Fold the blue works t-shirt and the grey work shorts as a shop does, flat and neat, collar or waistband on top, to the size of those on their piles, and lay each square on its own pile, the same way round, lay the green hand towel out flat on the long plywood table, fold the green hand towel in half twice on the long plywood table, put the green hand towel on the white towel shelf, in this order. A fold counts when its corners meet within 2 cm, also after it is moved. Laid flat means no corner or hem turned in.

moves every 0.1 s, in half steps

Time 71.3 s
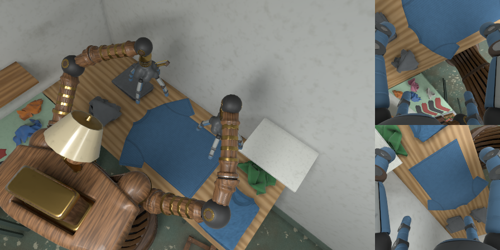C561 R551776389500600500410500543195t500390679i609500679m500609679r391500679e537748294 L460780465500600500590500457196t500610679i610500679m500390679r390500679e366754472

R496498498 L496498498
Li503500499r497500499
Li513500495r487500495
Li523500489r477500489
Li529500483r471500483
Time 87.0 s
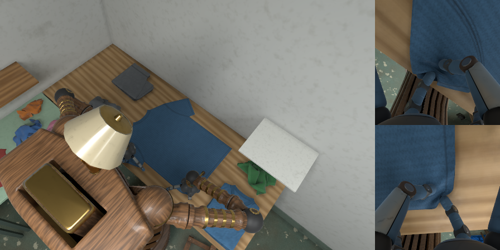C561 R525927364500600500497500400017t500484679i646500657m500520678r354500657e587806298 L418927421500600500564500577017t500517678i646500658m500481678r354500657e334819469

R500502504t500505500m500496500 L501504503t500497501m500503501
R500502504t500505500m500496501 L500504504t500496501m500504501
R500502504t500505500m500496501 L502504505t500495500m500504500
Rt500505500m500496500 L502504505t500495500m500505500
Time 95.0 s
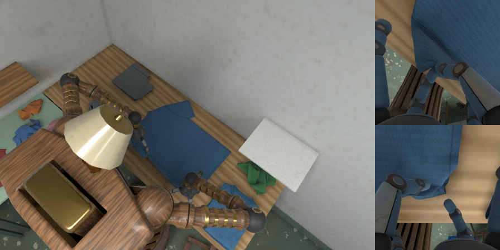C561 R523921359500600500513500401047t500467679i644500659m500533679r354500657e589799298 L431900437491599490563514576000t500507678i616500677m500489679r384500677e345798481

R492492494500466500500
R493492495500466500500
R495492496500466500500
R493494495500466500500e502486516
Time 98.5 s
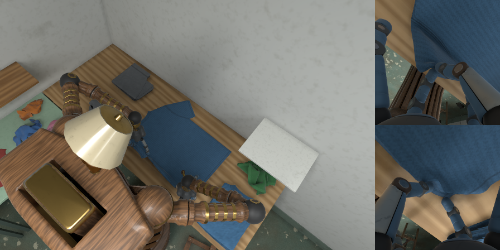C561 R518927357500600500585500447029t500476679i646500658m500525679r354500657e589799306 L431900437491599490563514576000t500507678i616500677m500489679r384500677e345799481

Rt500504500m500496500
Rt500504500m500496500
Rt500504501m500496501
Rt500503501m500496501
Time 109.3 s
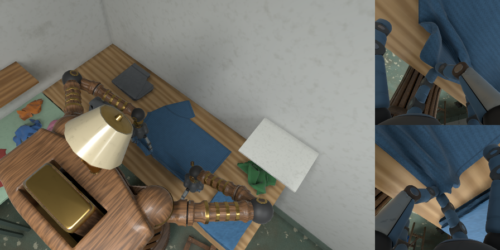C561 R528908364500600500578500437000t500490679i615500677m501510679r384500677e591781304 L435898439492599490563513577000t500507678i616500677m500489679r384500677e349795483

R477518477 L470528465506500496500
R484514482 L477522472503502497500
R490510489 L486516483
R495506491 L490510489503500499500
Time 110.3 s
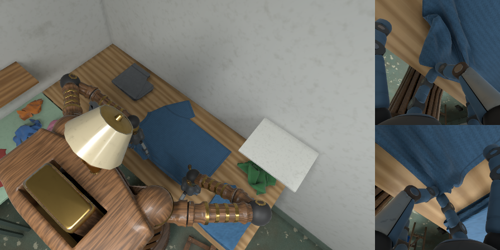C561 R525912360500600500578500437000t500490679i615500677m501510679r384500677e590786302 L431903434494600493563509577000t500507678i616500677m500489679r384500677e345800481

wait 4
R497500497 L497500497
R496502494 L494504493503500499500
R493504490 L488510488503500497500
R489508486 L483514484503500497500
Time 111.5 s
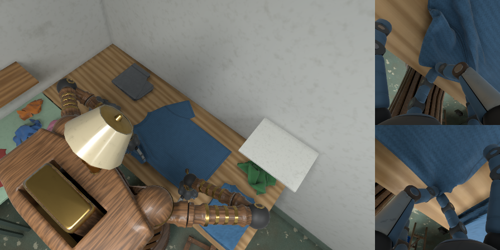C561 R520916355500600500578500437000t500490679i615500677m501510679r384500677e590791300 L424910427499600499564501577000t500507678i616500677m500489679r384500677e339806477

R485516478 L473526473503500497500
R487516479 L474528474
R488514482 L474530474
R486514483 L476528476
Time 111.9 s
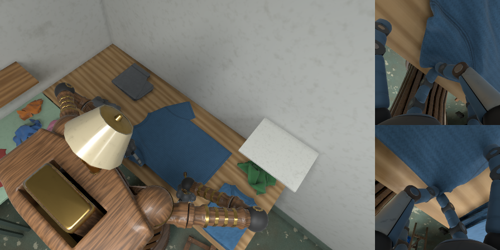C561 R518920351500600500577500437000t500490679i615500677m501510679r384500677e589796298 L419917422500600500564500577000t500507678i616500677m500489679r384500677e335811473

R489512486 L479524478
R492508488 L482518481
R495506491 L488512488
R496504494 L493506495
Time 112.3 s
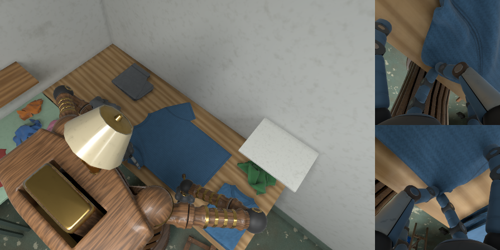C561 R516922349500600500578500437000t500490679i615500677m501510679r384500677e589798297 L416921418500600500564500577000t500507678i616500677m500489679r384500677e333814471

L497502497
hold
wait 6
R501498498 L502498501
R502496501 L505494504499500502500
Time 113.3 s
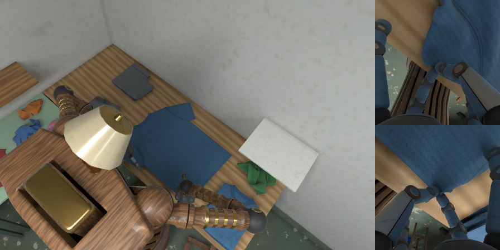C561 R516922348500600500578500437000t500490679i615500677m501510679r384500677e589799296 L416921418500600500564500577000t500507678i616500677m500489679r384500677e333815471

R505492504499500502500 L510488507
R508490506 L517482512497500503500
R513488510497500501500 L523476517496500505500
R517486512497500503500 L528472521496500505500
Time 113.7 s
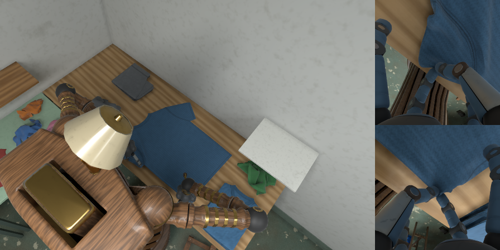C561 R518920350499600498577500437000t500490679i615500677m501510679r384500677e589795298 L419917421497600498564503577000t500507678i616500677m500489679r384500677e337812474

R516484514497500503500 L529470524494500504500
R514486513497500503500 L531470524494500504500
R514488513497500503500 L530472526493500506500
R515488515496500505500 L531474529490500509500
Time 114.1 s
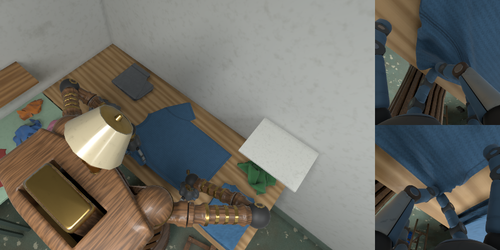C561 R522917354497600495578500437000t500490679i615500677m501510679r384500677e590789301 L426911427494600493563510577000t500507678i616500677m500489679r384500677e344807478

R517490516496500505500 L533476530489500510500
R515492515496500505500 L533478530487500510500
R515494515496500505500 L531480533487500510500
R513496515494500504500 L531482533487500510500
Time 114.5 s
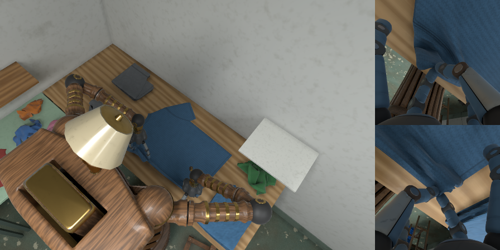C561 R525915357493599492578500437000t500490679i615500677m501510679r384500677e591784304 L433906434486597483562522575000t500507678i616500677m500489679r384500677e352802482

R514498513494502504500 L531486533486500511500
R513498515496500505500 L530490535488500512500
R513498515497500503500 L533494534488500512500
R511498514497500503500 L535498535486500511500
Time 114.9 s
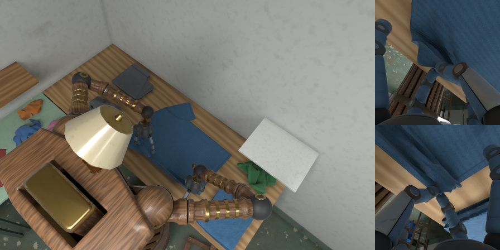C561 R528915361490599488577500437000t500490679i615500677m501510679r384500677e590782308 L440903442477593473559536572000t500507678i616500677m500489679r384500677e362800485

R512498512497500503500e499492517 L532502536486500511500
R510500511497500503500e498492519 L532508536486500511500e551522503
R510502511497500503500 L533512534486500511500
R509500510497500503500 L531514533488500512500
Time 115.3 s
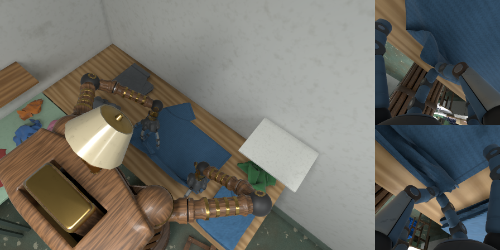C561 R531915364487598485577500437000t500490679i615500677m501510679r384500677e590781311 L447905450469587462555549567000t500507678i616500677m500489679r384500677e373804486

R510500511497500503500 L531516533488500512500
R509502508497500503500 L532520532486500511500
R509504508497500503500 L529524533486500511500
R509502510497500503500 L528526532488500512500
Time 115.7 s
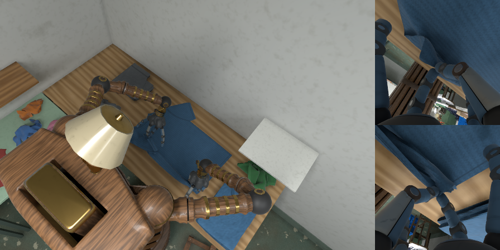C561 R533916366485597482577500437000t500490679i615500677m501510679r384500677e590781313 L454909457461579452550562561000t500507678i616500677m500489679r384500677e387810486

R509502510497500503500 L527526529488500512500
R508502508 L526526526487500510500
R508504508499500502500 L520524524490500509500
R504502506497500501500 L514518517492500508500
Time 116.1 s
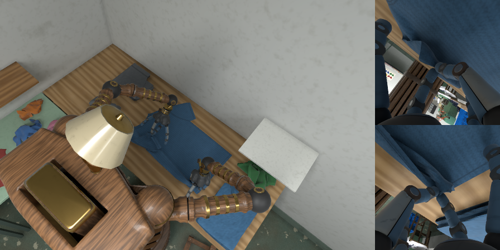C561 R535916368483596480577500437000t500490679i615500677m501510679r384500677e590782315 L460915464455570444544572554000t500507678i616500677m500489679r384500677e401816482

R503500503497500501500 L509512510496502505500
L504506506498502504500
L501502503
hold
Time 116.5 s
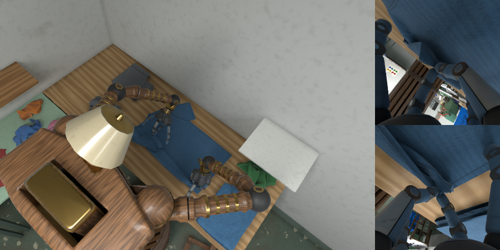C561 R536917369483596479577500437000t500490679i615500677m501510679r384500677e590782316 L461917466452567443542574552000t500507678i616500677m500489679r384500677e407818481

hold
hold
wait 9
R500500500 L500498500498502499500
R501500503 L503498503498504499500
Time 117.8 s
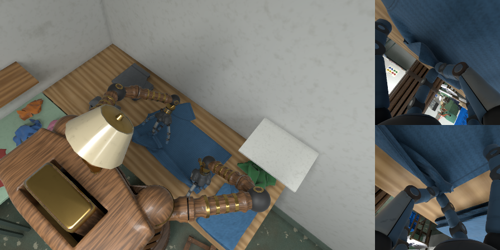C561 R536917369483596479577500437000t500490679i615500677m501510679r384500677e590782316 L461917466452567443543574551000t500507678i616500677m500489679r384500677e407818481

R503498503 L508500508499508502500
R504498506 L511500509499514502500
R507498510 L517498512499520502500
R509498510 L521498518499522502500
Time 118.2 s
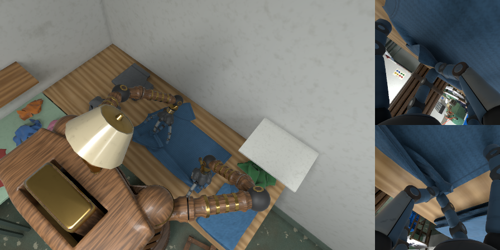C561 R537917371483596479577500437000t500490679i615500677m501510679r384500677e590782316 L464917468446566447547575546000t500507678i616500677m500489679r384500677e415818478

R509498508 L519498517499520502500
R506498507 L514498513499516502500
R502498505 L508498508499512502500
L503500503
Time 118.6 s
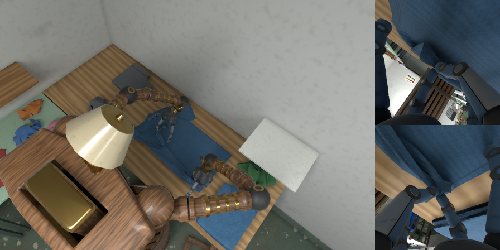C561 R539917373483596479577500437000t500490679i615500677m501510679r384500677e590782317 L468917472439564454551577539000t500507678i616500677m500489679r384500677e425818475

hold
R498498499
L496498498500502500500
hold
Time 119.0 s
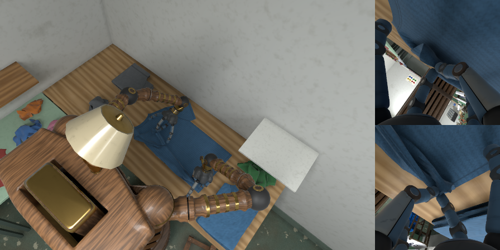C561 R539916373483596479577500437000t500490679i615500677m501510679r384500677e590782317 L468917472438564454551577538000t500507678i616500677m500489679r384500677e426818475

L498498499
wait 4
Rt500527480i502500499m499462468r498500499 Lt500473480i502500499m500539468r498500500
Rt500512490i513500493m499481484r487500493 Lt500490490i513500493m500520483r488500494
Rt500491498i523500487m499506496r477500487 Lt500515500i521500487m500493497r483500491
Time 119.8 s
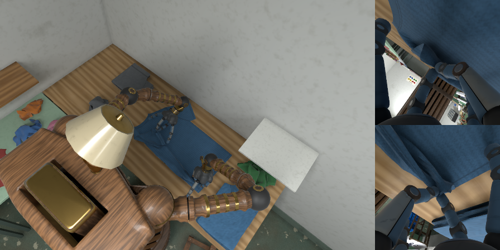C561 R539916373483596479577500437000t500490678i619500675m501510678r381500675e590782317 L468917472438564454551577538000t500507678i619500675m500489678r380500675e426818475

Rt500482501i527500482m499518501r473500482 Lt500520501i525500483m500482500r483500490
Rt500481502i518500487m499520502r483500487 Lt500524502i518500487m500478503r484500489
Rt500489502m500515503r492500493 Lt500512501i511500492m500485503r487500490
Rt500497500m500505501r497500497 Lt500504500i504500497r491500492
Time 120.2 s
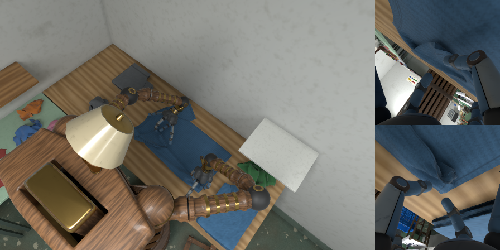C561 R539916373483596479577500437037t500471679i645500658m500528678r356500659e590782317 L468917472438564454551577538041t500531678i645500658m500471678r359500662e426818475

Rt500501500 Lt500499501i501500499m500499501
Lr498500498
Rm500499500 Lt500499500m500501500
Lr497500497
Lr496500496
hold
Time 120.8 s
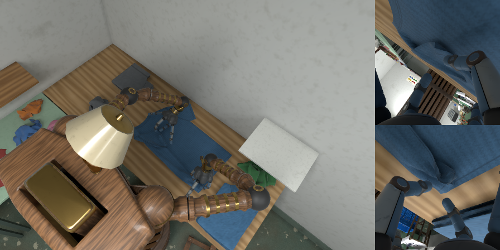C561 R539916373483596479577500437036t500472679i646500658m500528679r354500657e590782317 L468917472438564454551577538040t500530679i645500658m500470679r358500661e426818475

hold
R499496502 L497496501501498498500
R502492505503500499500 L500490504503498497500
R509484510504500495500 L505482509505496493500
R514472517507500494500 L511472514507494488500
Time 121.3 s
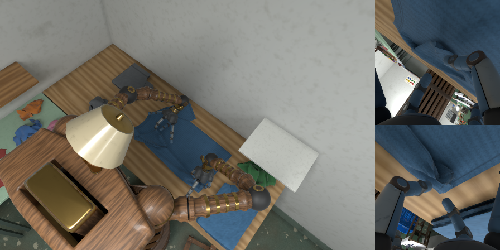C561 R540915374484597480577500437036t500472679i646500658m500528679r354500657e590780317 L469915473440566455552575541040t500530679i645500658m500470679r358500661e424816476

R520462529510500493500 L516460522511492485500
R529454539511502490500 L524450530515490480500
R537454545511504490500 L529448533519490478500
R540458548508504492500 L531452529521490477500
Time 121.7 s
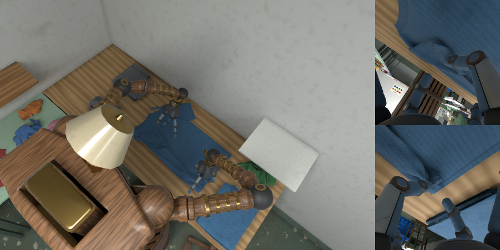C561 R547906383490599488577500436036t500472679i646500658m500528679r354500657e589773316 L475906480453579460559561552040t500530679i645500658m500470679r358500661e416806482

R545464548505504493500 L535458524521490477500
R544468550507504494500 L538462523521492477500
R546472551507504494500 L539466521522492479500
R547476551507504494500 L538470517520492478500e477482507
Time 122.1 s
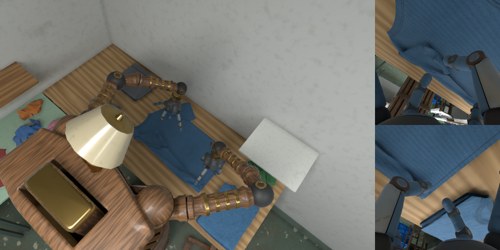C561 R557899395494600493574500433036t500472679i646500658m500528679r354500657e589768318 L484898486470591472564541565040t500530679i645500658m500470679r358500661e409797486

R546480549507504494500 L540474518521492477500e482482507
R547482551508504492500 L541478516521492477500e482484505
R545484548507504494500 L538478512520492478500e485484504
R535488539504502495500 L531482509517492481500
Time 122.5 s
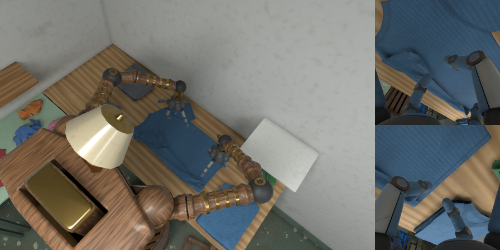C561 R568895406497600498572500431036t500472679i646500658m500528679r354500657e588768322 L494893491487598487564519574040t500530679i645500658m500470679r358500661e404792488

R525492528504502495500 L524488506513496486500
R516494518 L514492504508498492500
R509496508 L505494502504498495500
R501496503501500498500
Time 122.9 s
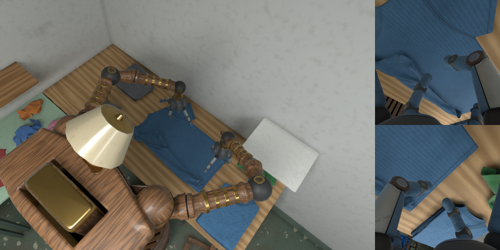C561 R573894411499600499572500430036t500472679i646500658m500528679r354500657e588768324 L498891492494600493563509577040t500530679i645500658m500470679r358500661e402790488

R498498499
hold
L499500497
hold
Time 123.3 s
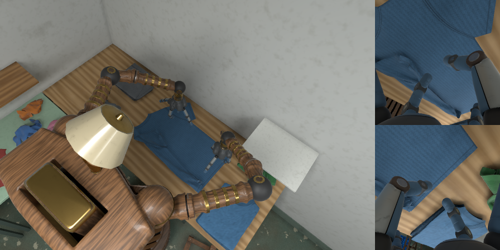C561 R573894411500600500572500430036t500472679i646500658m500528679r354500657e588768324 L498891492494600493563509577040t500530679i645500658m500470679r358500661e402790488

hold
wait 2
R495498496t500504500m500496500 L495498496500502500500t500506500m500495500
R492498492 L492500492500506500500t500510500m500490500
R490500489t500504500m500495500 L486500487501514498500
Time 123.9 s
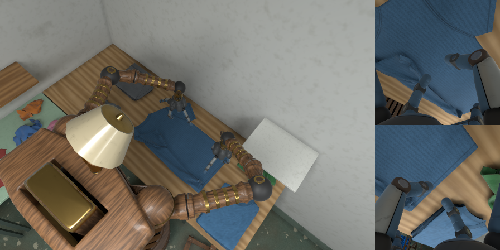C561 R572894411500600500572500430030t500475679i646500658m500525679r354500657e588767323 L498892491494600493565509576050t500535679i645500658m500466678r358500661e402790488

R485502485t500501500m500499500 L479502482501520498500
R479502478500498500500t500507497i498500501m500489495r503500503 L475504478501526498500
R476504474500496500500t500502500i500500499m500498500r500500501 L470506474501532498500
R474506474t500505498i499500501m500493497r501500501 L468508473501534498500
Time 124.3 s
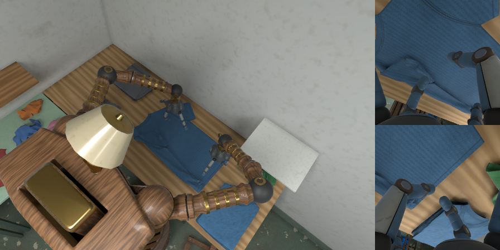C561 R569895406500600500573500431018t500480677i644500659m500518677r355500658e588767321 L493893487494600495579507561060t500539679i645500658m500460679r358500661e397789489

R473508473500498500500t500512493i496500504m500483490r506500505 L469510471500536496500
R473510473500496500500t500501500i501500500m500499500r499500500 L469510471500536496500
R473510471t500503499i496500503m500495498r503500502 L468510473501534498500
R473510471500498500500t500492505i503500497m500512507r496500497 L470512474501534498500
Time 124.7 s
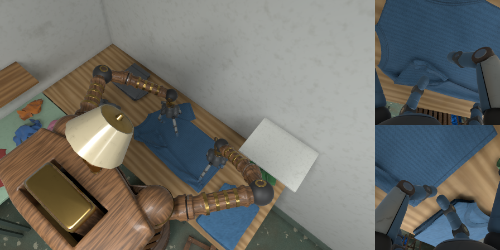C561 R563897400500600500574500433007t500485675i643500660m500512674r357500660e589767319 L486895481496600498593505537060t500539679i645500658m500460679r358500661e391789489

R473512471500498500500 L472514475501534498500
R471512472500496500500 L472514475501534498500
R471512472 L470514474499534497500
R472514470500498500500 L470514474499534497500
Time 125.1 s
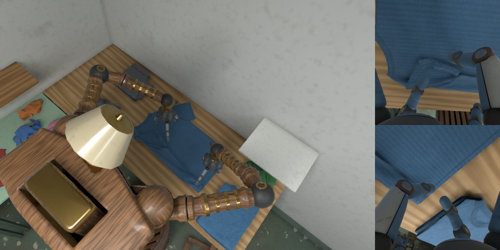C561 R557900394500600500576500434021t500480679i646500658m500520679r354500658e589767316 L480899475497600499599503511060t500539679i645500658m500460679r358500661e386789489

R472514470500498500500 L472514475501534498500
R472514470500496500500 L472516475501534498500
R472514470 L474518475499534497500
R472514470 L474518475501534498500
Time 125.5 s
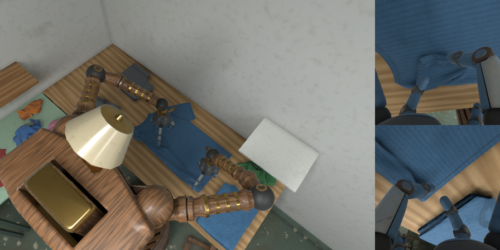C561 R551904388500600500577500436022t500479679i646500657m500521679r354500658e589769314 L475903470499600500599501484060t500539679i645500658m500460679r358500661e382789489

R470516469500498500500 L472516475501534498500
R469516467 L473516473501534498500
R465516465 L473518473500534500500
R463518464 L473520473500534500500
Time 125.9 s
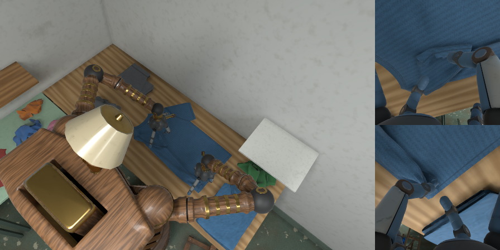C561 R544908380500600500577500437022t500479679i646500657m500521679r354500658e590773312 L469907464500600501591500458060t500539679i645500658m500460679r358500661e379789489

R463520464 L472522475500534500500e492512499
R467520466 L474524475497534501500
R468524468 L476528476498534499500
R473530473 L480532480500534500500
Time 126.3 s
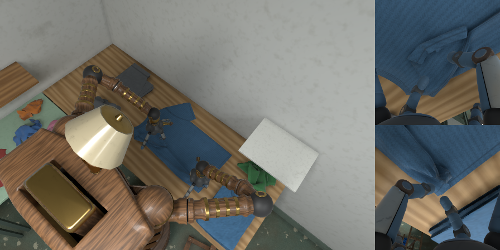C561 R537913373500600500577500437022t500479679i646500657m500521679r354500658e590779310 L463913459500600500576500435060t500539679i645500658m500460679r358500661e377791489

R479534478 L483536484500532500500
R487538485 L489538486500520500500
R493540490 L492538492
R496532494e497536497 L495530496
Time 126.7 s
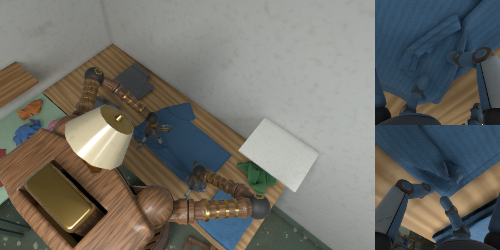C561 R534921370500600500577500437022t500479679i646500657m500521679r354500658e590787309 L461921456500600500565500424060t500539679i645500658m500460679r358500661e379795489

R496520498e498532490 L497518497
Re500518491 L497508497
R497500497500500500500
R499498497
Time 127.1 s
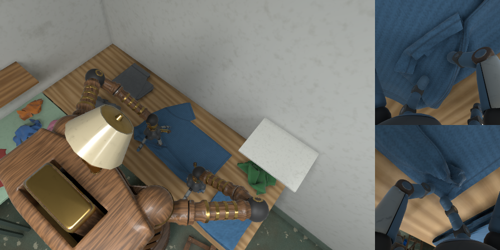C561 R534924369500600500577500437022t500479679i646500657m500521679r354500658e590792307 L461924456500600500565500424060t500539679i645500658m500460679r358500661e379796488

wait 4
L498498499
hold
hold
R499500502 L499498502
R503500503 L501500503
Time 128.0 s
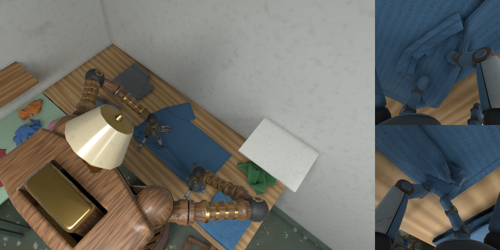C561 R534924369500600500577500437022t500479679i646500657m500521679r354500658e590792307 L461924456500600500565500424060t500539679i645500658m500460679r358500661e379796488

R506500507 L504502506
R506500511 L507502510
R509500515 L511500516
R512498516 L514498517
